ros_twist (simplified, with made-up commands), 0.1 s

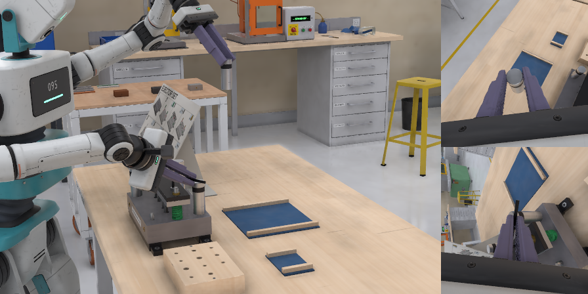R 533 -114 167, 34 78 -53, -19 -49 -85, 5. L 554 195 400, 63 -24 -74, -35 -94 0, 29. Base. Camera 954 -1492 636, -23 94 -27, 97 23 -3

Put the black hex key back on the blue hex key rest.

right_twist: {linear: {x: -0.013, y: -0.018, z: -0.003}, angular: {x: -0.01, y: 0.01, z: -0.47}}
right_gripper: {position: 0.000}
left_twist: {linear: {x: 0.000, y: 0.000, z: 0.000}, angular: {x: 0.00, y: 0.00, z: 0.00}}
left_gripper: {position: 0.000}
cmd_vel: {linear: {x: 0.000, y: 0.000}, angular: {z: 0.00}}
